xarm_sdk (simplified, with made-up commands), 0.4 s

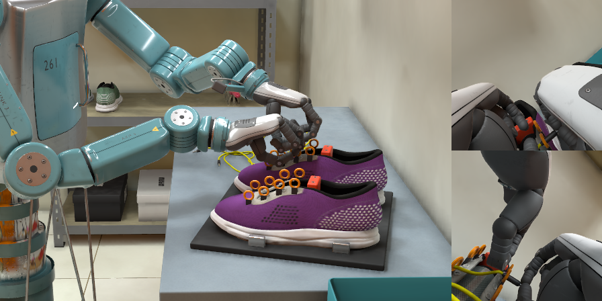R 641 -51 109, 70 20 -68, 70 1 72, 0, tips 18 39 106, 20 52 108, 6 44 63. L 639 -10 123, 33 -23 -92, -94 0 -33, 6, tips 18 -32 106, 18 -62 108, 6 -43 74. Base. Camera 839 -1374 555, -23 92 -31, 97 25 1
right.set_servo_cartesian([640.6, -51.1, 109.5, 133.5, -7.8, 98.6])
right.set_gripper_position(0)
right.move_thumb(17.6, 39.3, 106.3)
right.move_index(20.3, 52.2, 108.3)
right.move_middle(6.4, 44.5, 63.3)
left.set_servo_cartesian([639.1, -10.3, 122.6, -160.0, -12.6, -94.5])
left.set_gripper_position(52)
left.move_thumb(17.6, -31.8, 106.1)
left.move_index(17.8, -62.3, 107.9)
left.move_middle(6.5, -43.2, 73.8)
base.move(0.0, 0.0, 0.0)

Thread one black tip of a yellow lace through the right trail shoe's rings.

right.set_servo_cartesian([640.8, -70.6, 112.4, 133.7, -5.6, 98.7])
right.move_thumb(18.4, 49.3, 100.3)
right.move_index(20.9, 41.9, 101.3)
right.move_middle(6.4, 44.5, 63.2)
left.set_servo_cartesian([639.4, -25.1, 131.4, -159.5, -17.0, -94.9])
left.set_gripper_position(55)
left.move_thumb(17.6, -31.3, 106.4)
left.move_index(17.9, -61.6, 107.8)
left.move_middle(6.4, -43.5, 73.4)
